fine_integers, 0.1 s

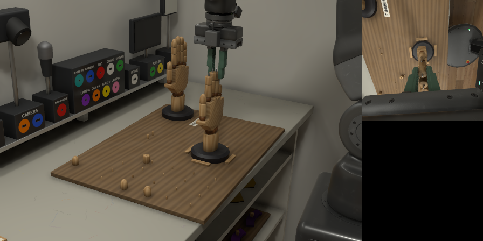R 460 -174 239, 0 0 -100, -100 6 0, 16. Base. Camera 55 940 585, 38 -85 -38, -91 -42 3
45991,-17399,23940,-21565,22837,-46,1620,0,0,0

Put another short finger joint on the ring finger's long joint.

45998,-17397,23956,-21561,22834,-66,3420,-21,3,-1
